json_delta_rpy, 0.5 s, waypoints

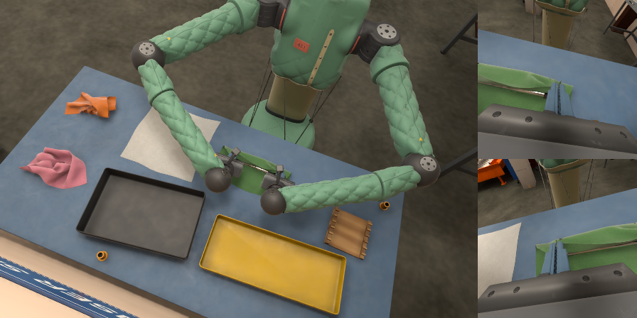R 669 -139 55, -81 1 -58, 1 100 0, 2. L 672 55 55, -81 1 -59, 1 100 0, 2. Base. Camera 1199 -26 1089, -45 -8 -89, -35 93 9

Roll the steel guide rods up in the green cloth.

{"right": {"position": {"x": 2.7, "y": -0.2, "z": -3.4}, "rotation": {"roll": 0.0, "pitch": 0.8, "yaw": 0.0}, "grip": 0.00}, "left": {"position": {"x": 2.9, "y": -0.2, "z": -2.6}, "rotation": {"roll": 0.1, "pitch": 1.6, "yaw": 0.0}}, "base": {"forward": -0.1, "left": 0.1, "turn_left": 0.0}}
